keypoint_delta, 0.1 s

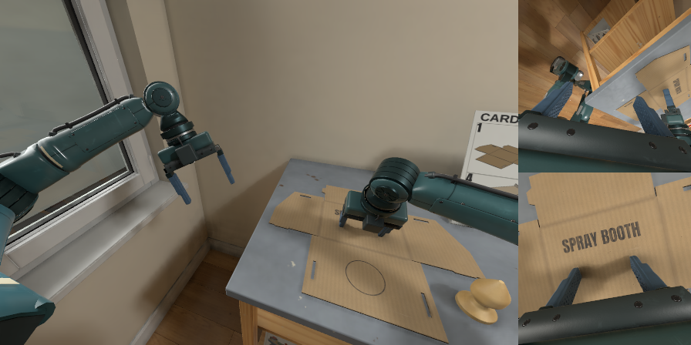R 258 381 368, 13 92 37, 94 0 -35, 81. L -117 276 387, 37 91 -17, 90 -31 29, 100. Base. Camera 399, 0 52 86, 100 0 0

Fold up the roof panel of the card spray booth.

R503502502504500498495500500 L490500499502500497500502504 B500500501
